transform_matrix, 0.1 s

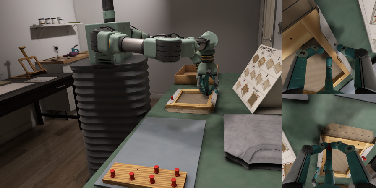R 528 -156 97, 0 0 -100, -87 50 0, 7, tips 0 -11 146, 11 6 146, -10 5 146. L 561 44 28, 30 -23 -93, 92 -17 34, 34, tips 0 32 146, 19 -13 145, -17 -10 143. Base. Camera 440 -1264 441, -20 93 -29, 98 19 -8
right matrix: -0.498 -0.867 -0.004 0.528 -0.867 0.498 -0.004 -0.156 0.005 0.002 -1.000 0.097; gripper: 0.007; thumb: 0.000 -0.011 0.146; index: 0.011 0.006 0.146; middle: -0.010 0.005 0.146
left matrix: 0.237 0.924 0.301 0.561 0.958 -0.171 -0.231 0.044 -0.162 0.343 -0.925 0.028; gripper: 0.034; thumb: 0.000 0.032 0.146; index: 0.019 -0.013 0.145; middle: -0.017 -0.010 0.143
base: 0.000 0.000 0.000

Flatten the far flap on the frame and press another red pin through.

right matrix: -0.498 -0.867 0.000 0.555 -0.867 0.498 -0.001 -0.096 0.001 -0.001 -1.000 0.085; gripper: 0.000; thumb: 0.000 -0.001 0.140; index: -0.002 -0.003 0.138; middle: 0.003 -0.001 0.138
left matrix: 0.246 0.904 0.349 0.558 0.956 -0.167 -0.241 0.046 -0.160 0.393 -0.906 0.026; gripper: 0.029; thumb: 0.000 0.028 0.144; index: 0.017 -0.010 0.144
